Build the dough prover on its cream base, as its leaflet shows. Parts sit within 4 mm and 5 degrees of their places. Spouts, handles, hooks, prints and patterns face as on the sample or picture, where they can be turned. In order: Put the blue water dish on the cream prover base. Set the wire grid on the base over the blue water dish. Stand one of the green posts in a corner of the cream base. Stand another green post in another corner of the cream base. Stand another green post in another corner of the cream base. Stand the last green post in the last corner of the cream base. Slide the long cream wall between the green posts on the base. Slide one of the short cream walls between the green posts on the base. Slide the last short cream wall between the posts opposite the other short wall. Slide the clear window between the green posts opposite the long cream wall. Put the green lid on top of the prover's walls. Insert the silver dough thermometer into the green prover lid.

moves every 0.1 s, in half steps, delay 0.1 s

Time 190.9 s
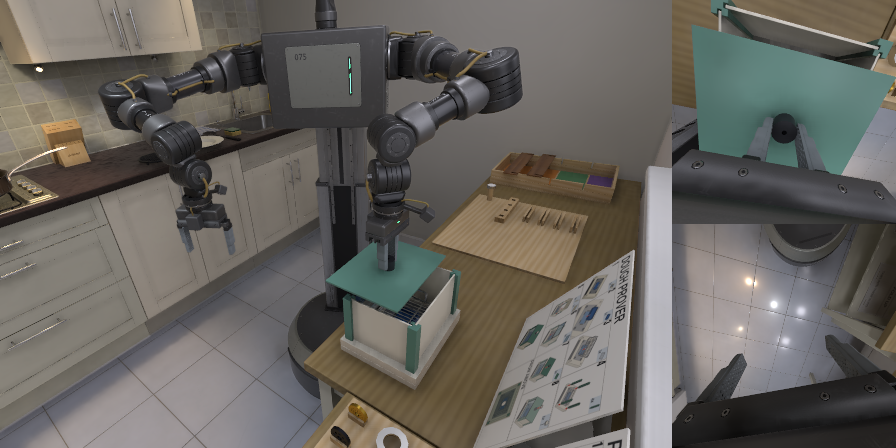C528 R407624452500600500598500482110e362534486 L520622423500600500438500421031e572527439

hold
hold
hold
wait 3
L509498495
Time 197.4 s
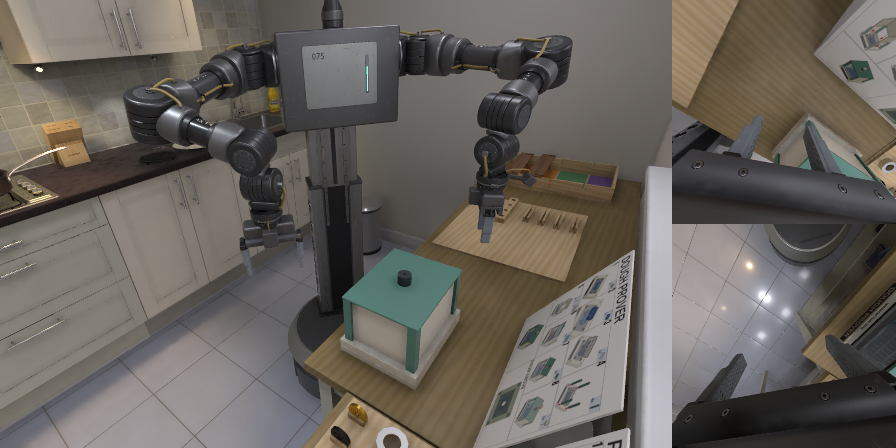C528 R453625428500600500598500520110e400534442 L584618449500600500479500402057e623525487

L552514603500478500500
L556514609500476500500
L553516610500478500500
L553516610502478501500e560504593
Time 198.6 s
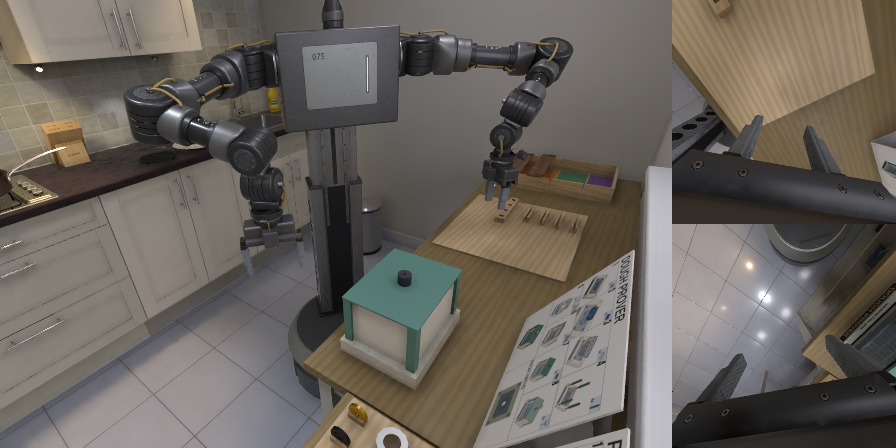C528 R454625428500600500598500520110e400534442 L616627510500600500524500403057e653528548

L550514611500476500500
L550514613500476500500
L547514614500476500500
L545514613500478500500
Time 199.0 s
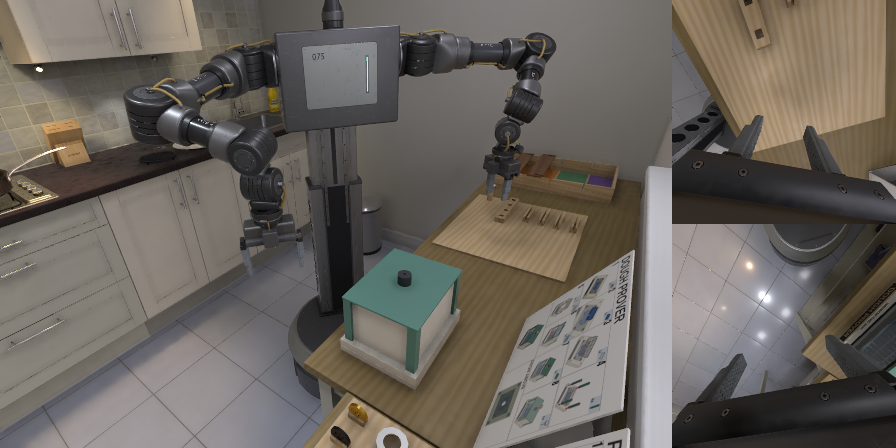C528 R454625428500600500598500520110e400534442 L626630532500600500539500408057e652524574

Re500498500 L541514611500478500500e469472613
L541516613500478500500e463474611
L540516615500476500500
L539514617500476500500
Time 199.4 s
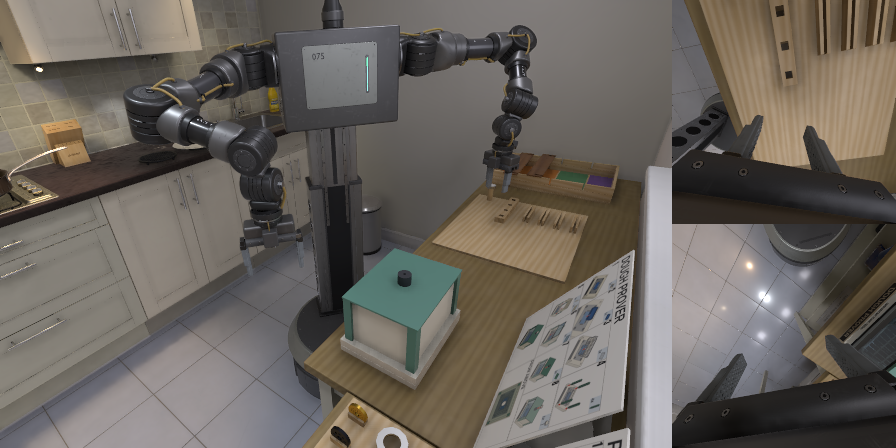C528 R454625428500600500598500520110e400533442 L634633553500600500552500415057e646518595

L539514617500476500500
L538514614500478500500e455480574
L539514617500478500500e456484566
L539514617500478500500e457490560
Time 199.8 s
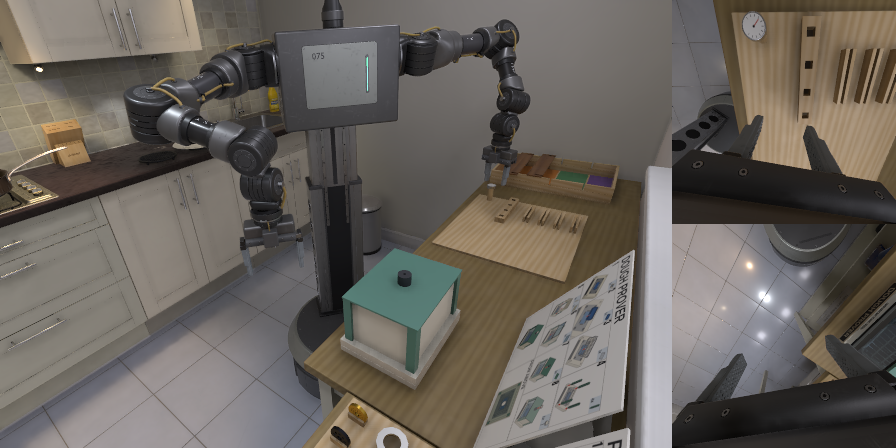C528 R454625428500600500598500520110e400533442 L642636575500600500565500424057e638514610

L538514614501478498500e461492551
L537516607501478498500e467500540
L534518599500480500500e473504532
L526530576500484500500e486522518
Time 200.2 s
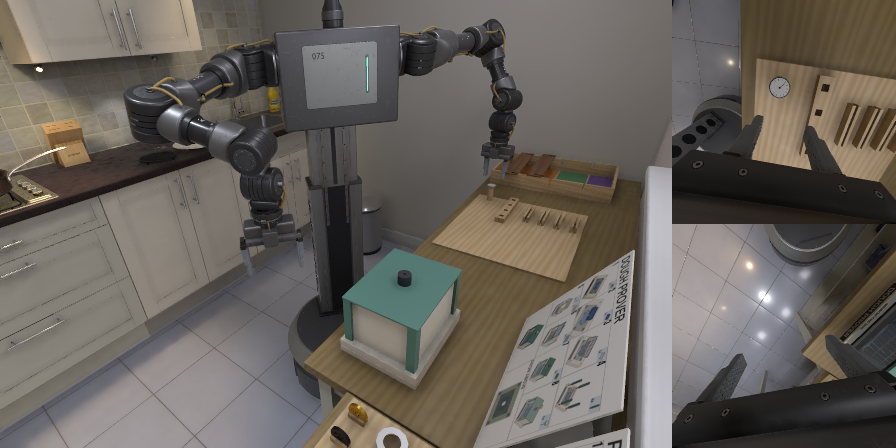C528 R454624428500600500598500520110e400533442 L650639596500600500575500434057e632513618

L518542549500490500500e493536510
L509542524e493546510
L503536508e486544513
L499520502e488530512
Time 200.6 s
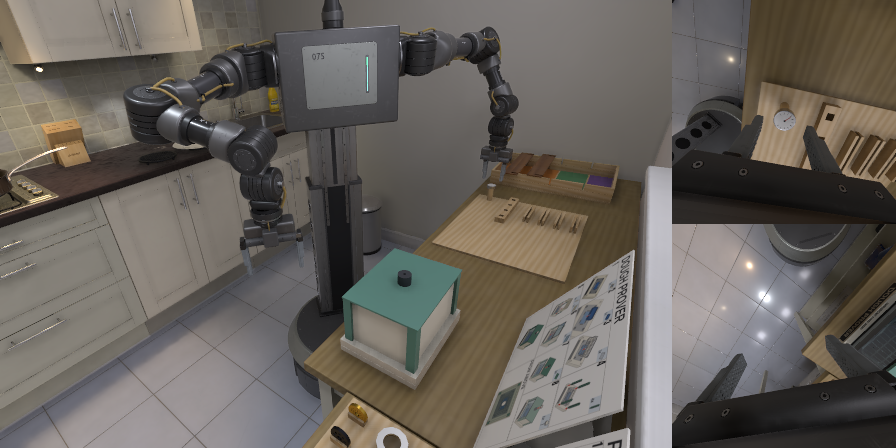C528 R454625428500600500598500520110e400534442 L652647603500600499578500437057e629521621

Le492514508
hold
L501500498
hold
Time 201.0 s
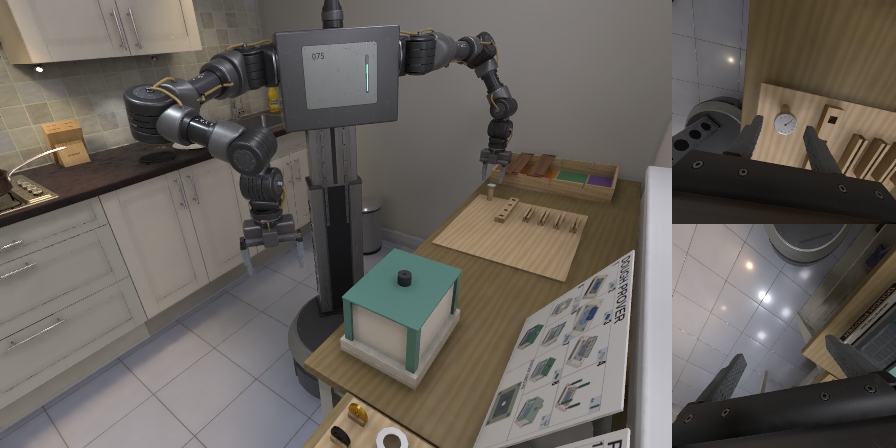C528 R453625428500600500598500520110e400533442 L652647603500600500578500437057e628523622

hold
hold
hold
L499506497501498498500e493512506
L500516496e486530512
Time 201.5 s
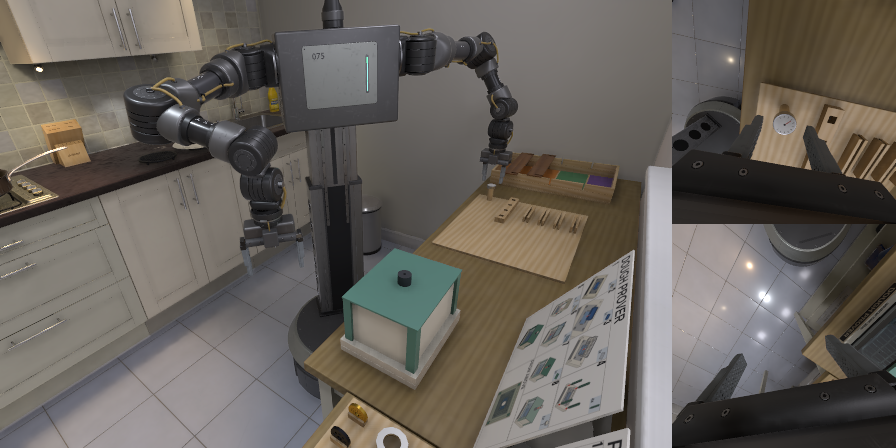C528 R454625428500600500598500520110e400533442 L652648603500600500578500438057e628524622

L500530496e471558522
L500538496e464574524
L499536497e469570517
L498526499e476548511
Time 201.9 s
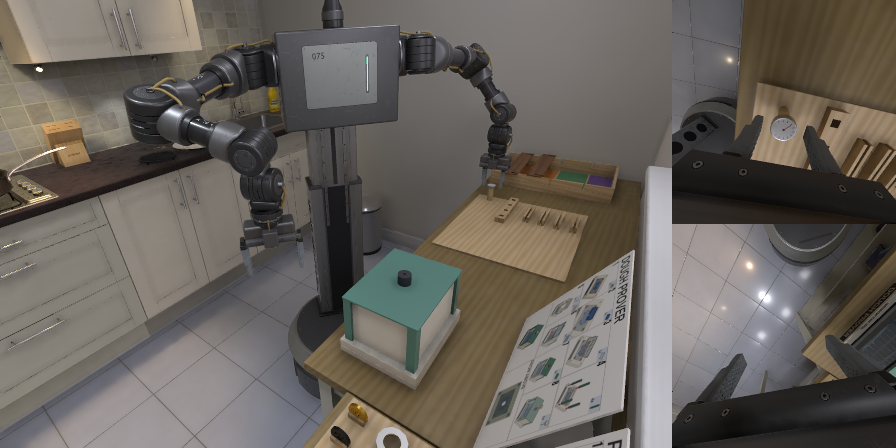C528 R454625428500600500598500520110e400533442 L652654602501600500579499438057e622535626

L500514500502500501500e488528503
Le496512500
hold
L499500502500500500467
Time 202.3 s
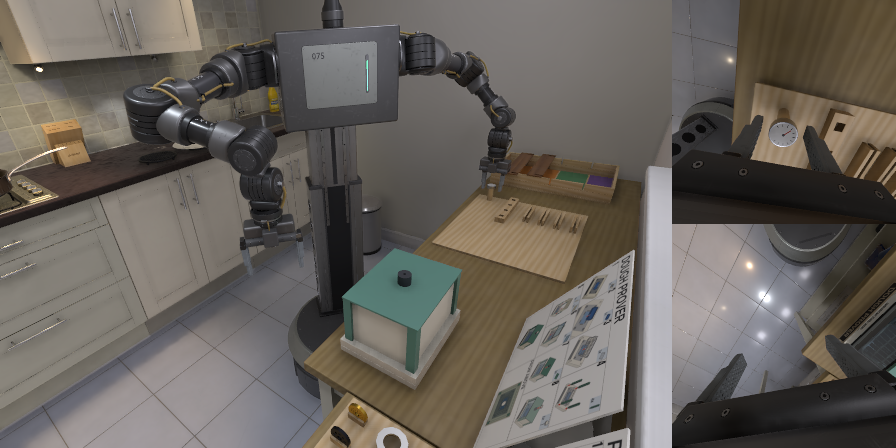C528 R454625428500600500598500520110e400533442 L652656602500600501579500438057e621539626

hold
hold
hold
hold
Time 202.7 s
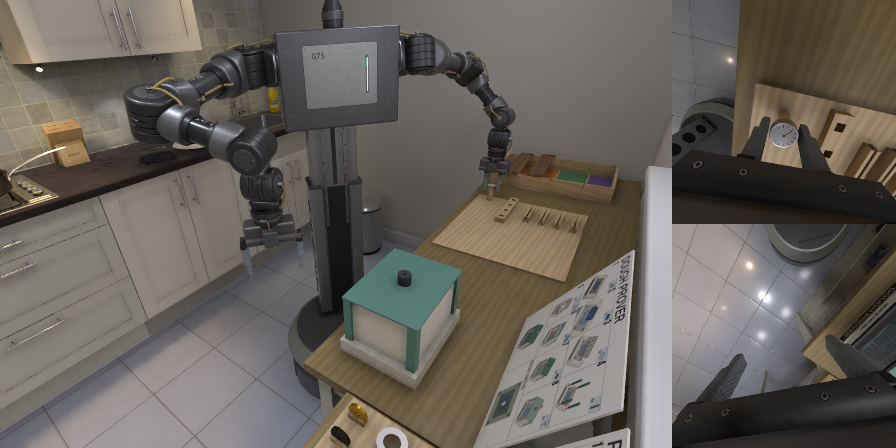C528 R454625428500600500598500520110e400533442 L652656602500600500578500438034e621539626

hold
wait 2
L500486500e492498508
L501470498e482494516
L498444499e482474521
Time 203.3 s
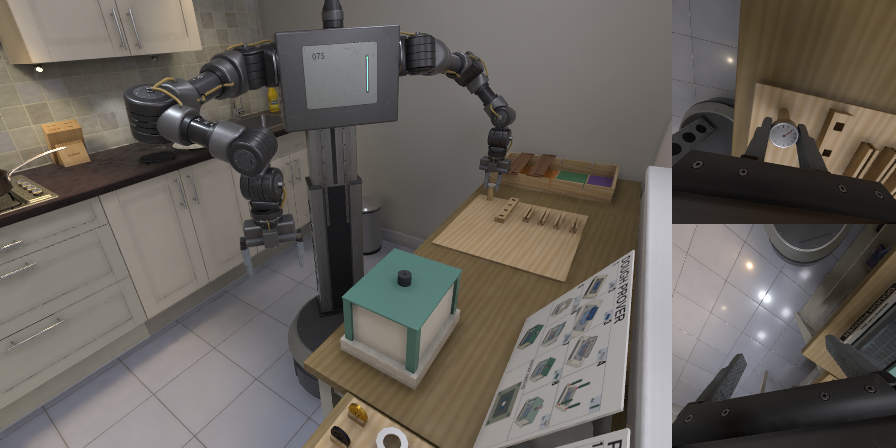C528 R454625428500600500598500520110e400534442 L652654602500600500579500438033e619538628

L499426497
L497420492
L493426475e507438503
L487446444e520458489
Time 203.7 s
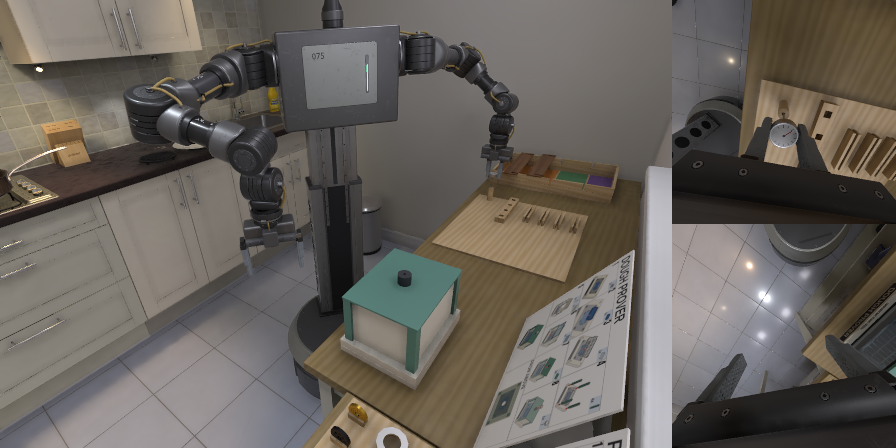C528 R453625428500600500598500520110e400533442 L652639600501600500579500438033e618528631

L482464416
L477476392
L474480382
L474480378e557510444
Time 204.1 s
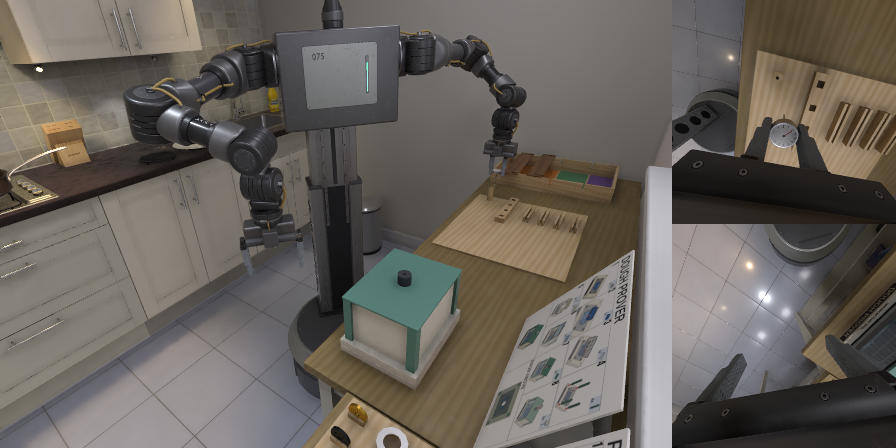C528 R454625428500600500598500520110e400534442 L647634582501600501579500438033e626525624

L473480375e563514429
L474480378e565512419
L472480377e571502406
L473480380e568500398
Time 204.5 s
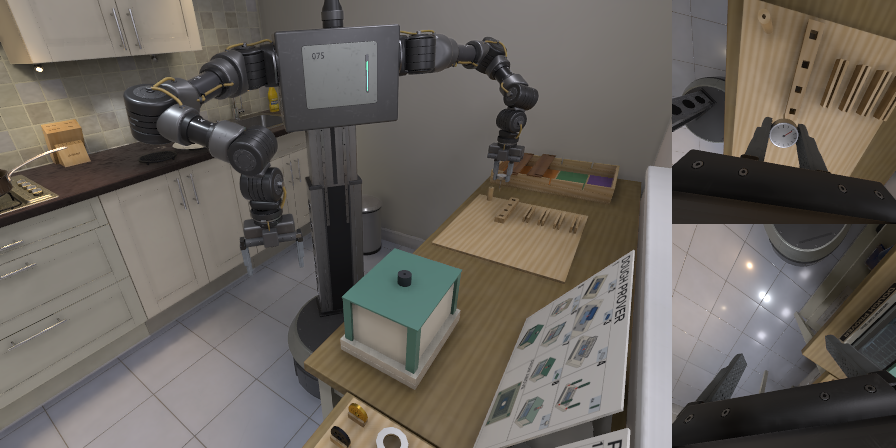C528 R454625428500600500598500520110e400533442 L642630558501600501578500438033e638527609

L472478377e568490383
L470478378e564480366
L464480380e556478361
L457480382
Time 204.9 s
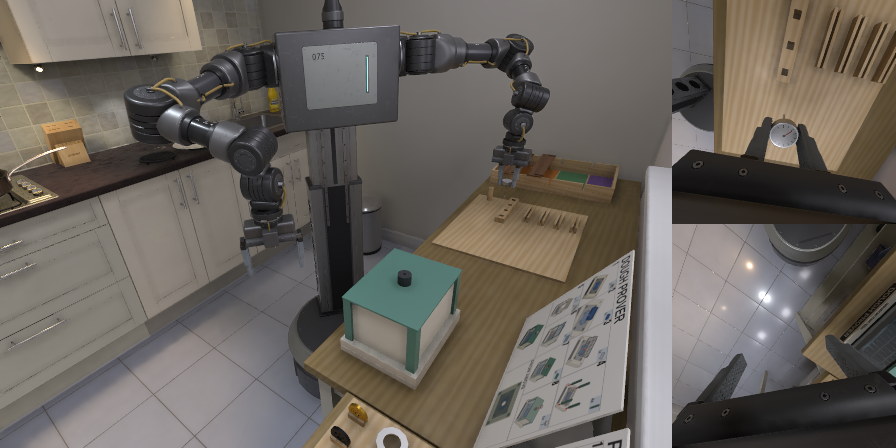C528 R454625428500600500598500520110e400533442 L636626535500600501578500438033e650524584

L452478384
L445478389
L438478391
L432478395
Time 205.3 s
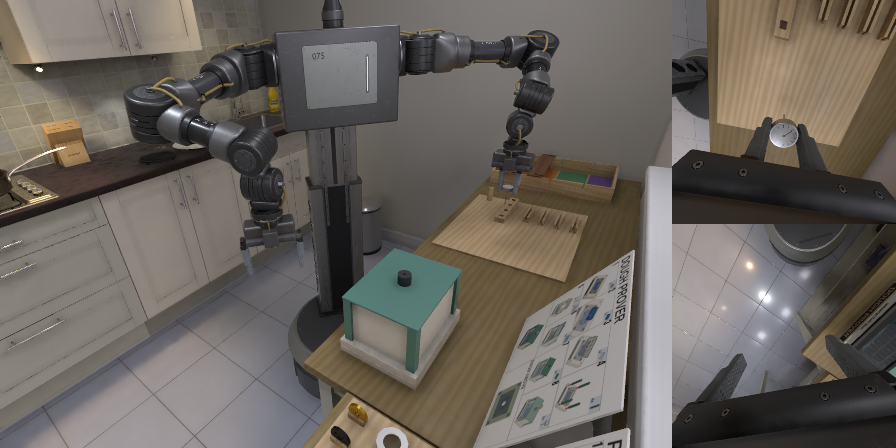C528 R454625428500600500598500520110e400533442 L625622514500600501578500438033e654523558

L426478399
L420478403e478484353
L416478407
L412478410
